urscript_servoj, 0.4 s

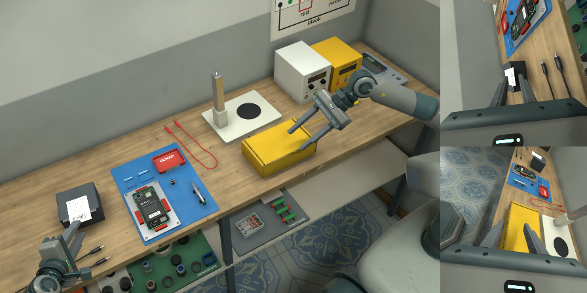R joints 51 52 -42 112 -86 68 -46, 604 -172 116, 23 71 -67, 96 -6 26, 57. L joints 24 67 -16 83 -69 44 -129, 707 544 97, 77 -47 -43, -44 8 -89, 30. Torso joints 614. Base. Camera -54 480 1081, 59 -33 -74, -54 -84 -6
servoj([0.8966, 0.9120, -0.7361, 1.9539, -1.5057, 1.1862, -0.8112]) # right
rq_move(141) # right
servoj([0.4208, 1.1774, -0.2834, 1.4508, -1.2024, 0.7677, -2.2496]) # left
rq_move(196) # left
set_torso([0.614])
set_base([0.000, 0.000, 0.0000])

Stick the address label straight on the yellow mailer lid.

servoj([0.9783, 0.9128, -0.6988, 1.6091, -1.2630, 1.3954, -1.0197]) # right
servoj([0.4194, 1.1789, -0.2856, 1.4541, -1.2071, 0.7625, -2.2448]) # left
set_base([0.000, 0.000, 0.0004])
